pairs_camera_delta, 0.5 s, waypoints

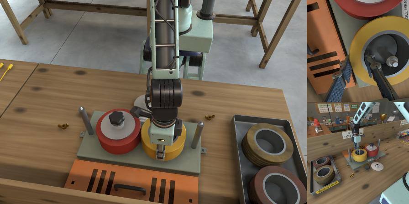R 25 156 704, -1 63 78, 15 -77 62, 31. Base. Camera 729, 1 -63 -77

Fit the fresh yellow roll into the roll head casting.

position x=+0 y=+0 z=+0 rotation rx=+0.1 ry=+0.0 rz=+0.0 grip=+13 | base forward=+0 left=+0 turn_left=+0.0
